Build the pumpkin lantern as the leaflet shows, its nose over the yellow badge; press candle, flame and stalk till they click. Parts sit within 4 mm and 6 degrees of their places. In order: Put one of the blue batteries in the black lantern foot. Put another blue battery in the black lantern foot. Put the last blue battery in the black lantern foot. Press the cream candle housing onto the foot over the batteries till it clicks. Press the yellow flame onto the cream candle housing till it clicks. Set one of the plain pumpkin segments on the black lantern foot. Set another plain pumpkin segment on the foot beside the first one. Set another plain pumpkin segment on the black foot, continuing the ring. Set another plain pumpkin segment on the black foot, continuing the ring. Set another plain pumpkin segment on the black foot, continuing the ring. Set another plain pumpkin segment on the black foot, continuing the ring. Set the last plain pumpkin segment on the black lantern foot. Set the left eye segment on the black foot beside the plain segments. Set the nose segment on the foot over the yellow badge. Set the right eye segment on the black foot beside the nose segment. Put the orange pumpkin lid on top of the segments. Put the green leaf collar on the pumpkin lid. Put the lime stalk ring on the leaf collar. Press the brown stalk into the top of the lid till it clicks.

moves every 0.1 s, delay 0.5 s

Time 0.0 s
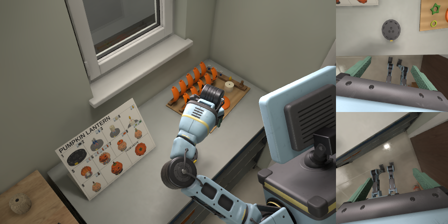C550 R634751433500600500585500552110e701715469 L534742426500600501586500552110e503704357

hold
B500499502
B502498509
B503495518
B505493528
B507491536
B508489544
B509486552
B511485559
B512483565
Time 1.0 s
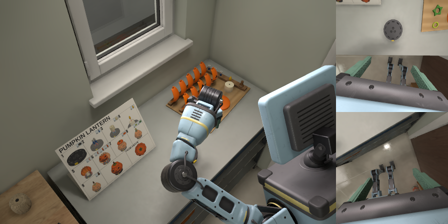C550 R633751434500600500584500555110e698715471 L532741424500600501584500554110e503704354

B513482569
B514481574
B515481578
B516480580
B516480581
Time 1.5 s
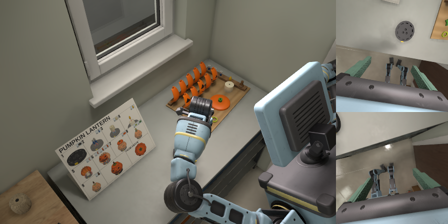C550 R618751440500600500571500570110e677715488 L521741410500600501572500570110e506704338

B516479582
B515480580
B515480579
B514481576
B514482572
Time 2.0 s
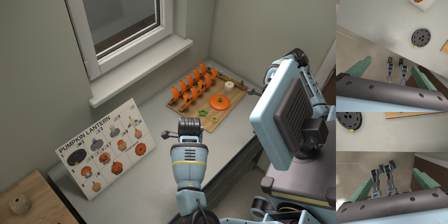C550 R594751443500600500548500588110e639715506 L510742387499600501549500587110e516704314

B513483567
B511484561
B510486556
B509488548
B507490540
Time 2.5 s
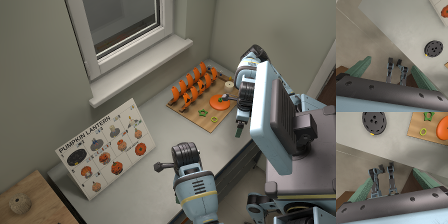C550 R571751439500600500520500598110e594715512 L507742361499600501521500598110e534704293

B506492531
B504494523
B502496514
hold
hold
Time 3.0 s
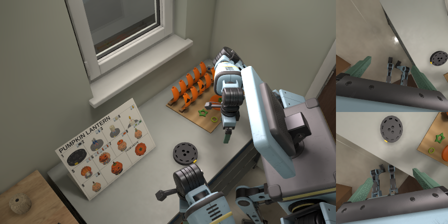C550 R555751432500600500499500600110e561715508 L509742342499600500500500600110e551704281

hold
hold
R499500501
R495501506
R490502514
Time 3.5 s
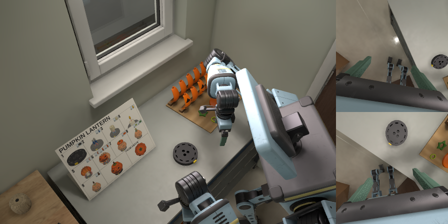C550 R551751430500600500493500600110e550715505 L511742337499600500494500600110e557704278

R485506528
R482510541500501500500
R487515552500505500500e540523537
R494519559501509500500e550523538
R502522562501513500500e560524537
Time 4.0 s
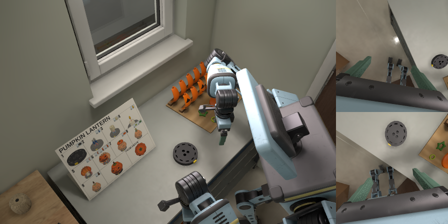C550 R549752432500600500493500600110e550715506 L511742337499600500494500600110e557704278

R509523562501515500460
R515523562501516500460
R518522562501516500460
R519520562501517500460
R520517562501519500460
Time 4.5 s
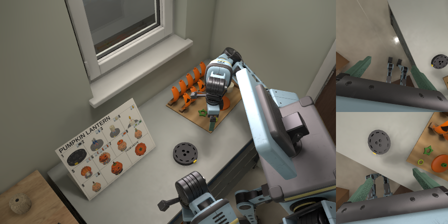C550 R543759457501600499503500600110e568727523 L511741337499600500494500600110e557704278

R519513563500520500467
R518510564500520500500e554500492
R517505565501520500500e546486490
R516500566501519500500e537474489
R515496567501519500500
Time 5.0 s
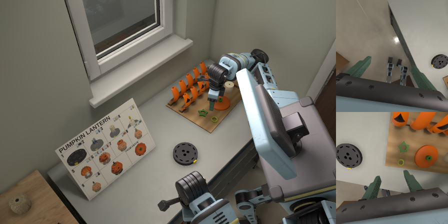C550 R551771490500600500533500594056e606738535 L511741337499600500494500600110e557704278

R514494566501519500500
R515495566501519500500
R516496565501518500500e502489498
R517499565501517500500
R517503564501516500500
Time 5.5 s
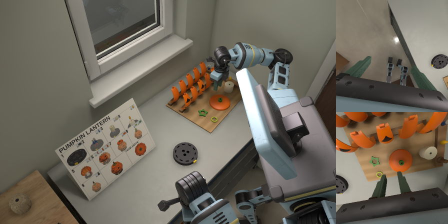C550 R560774525500600499565500576030e635734531 L511742337499600500494500600110e557704278

R516512560501514500500
R514521555501511500500
R511531543501507500500e484509507
R508538531501504500500e487512506
R503538517
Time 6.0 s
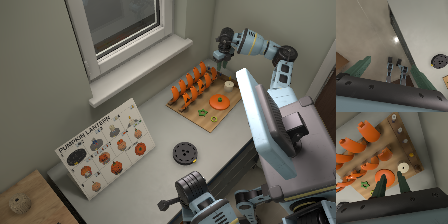C550 R570772561500600499586500550030e639729529 L511742337499600500494500600110e557704278

R500533507
R498523502
R499515501
R499507500
hold
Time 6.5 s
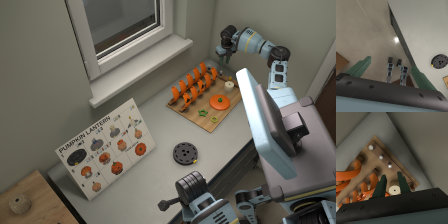C550 R577787585501600500593500536030e632731531 L511741337499600500494500600110e557704278

hold
hold
R497505499499500501500
R495510499
R495514499499500501500
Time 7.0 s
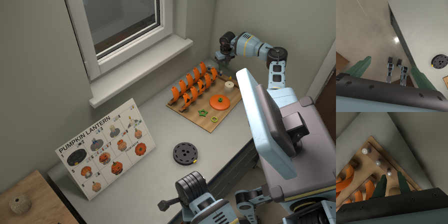C550 R576796586500600500593500536030e630733532 L511742337499600500494500600110e557704278

R496516499
R498514499500500501500
R499509500500500501494
R500504500
hold
R501500500500500500494
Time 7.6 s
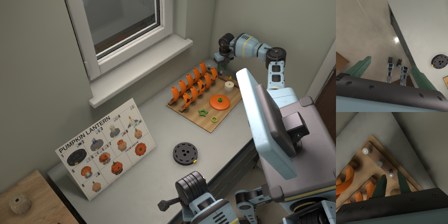C550 R575800585499600499593501536030e629734532 L511742337499600500494500600110e557704278

R501500500
R500500500500500500494
hold
R500500500500500500495
hold
